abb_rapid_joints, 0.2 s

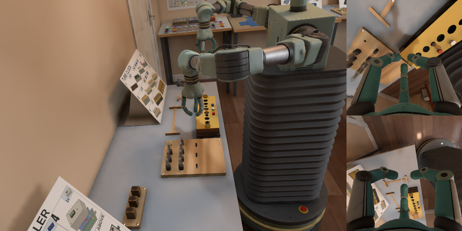R joints 97 67 -88 122 -123 117 61, 395 -330 200, 0 0 -100, -71 71 0, 30, tips 0 -23 132, 20 11 133, -20 11 133. L joints 101 38 -110 108 -111 88 -63, 472 180 125, -1 -1 -100, -27 -96 1, 18, tips 0 17 146, 15 -8 146, -14 -9 146. Torso joints 363. Base. Camera 441 1134 732, 11 -83 -54, -99 -6 -11
T_ROB_R: MoveAbsJ [97.2,66.9,-88.5,122.4,-122.9,117.1,61.4], vmax, fine, tool0;
T_ROB_R: g_MoveTo 30.0;
T_ROB_R: Set_thumb [0.0,-23.0,132.1];
T_ROB_R: Set_index [19.9,11.4,132.8];
T_ROB_R: Set_middle [-20.0,11.5,132.8];
T_ROB_L: MoveAbsJ [100.8,38.3,-110.1,108.4,-111.4,88.4,-63.4], vmax, fine, tool0;
T_ROB_L: g_MoveTo 17.7;
T_ROB_L: Set_thumb [0.0,17.0,146.1];
T_ROB_L: Set_index [14.5,-8.3,146.2];
T_ROB_L: Set_middle [-14.5,-8.5,146.2];
Set_torso [363.1];
Set_base [0.0,0.0,0.0];

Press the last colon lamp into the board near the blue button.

T_ROB_R: g_MoveTo 30.1;
T_ROB_R: Set_thumb [0.0,-23.1,132.2];
T_ROB_R: Set_index [19.6,11.4,132.7];
T_ROB_R: Set_middle [-19.3,11.8,132.7];
T_ROB_L: MoveAbsJ [100.3,41.8,-112.4,99.6,-110.2,87.1,-75.3], vmax, fine, tool0;
T_ROB_L: g_MoveTo 20.8;
T_ROB_L: Set_thumb [0.0,18.4,146.9];
T_ROB_L: Set_index [16.0,-9.1,146.9];
T_ROB_L: Set_middle [-15.4,-9.0,146.8];
Set_base [0.0,-0.1,0.0];
